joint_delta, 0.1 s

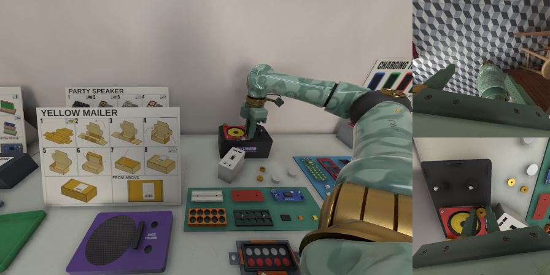R joints -7 96 25 95 134 -114 167, 439 -543 935, 0 0 -100, -85 53 0, 20. L joints 64 137 -55 135 139 -87 64, 238 479 958, 1 0 -100, 57 -82 1, 110. Torso joints 210. Base. Head -44 34. Camera 188 -62 1262, 60 -58 -56, -69 -72 0

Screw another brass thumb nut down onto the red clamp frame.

R507496502502504487487510 L501501499500500500499500 B500500500
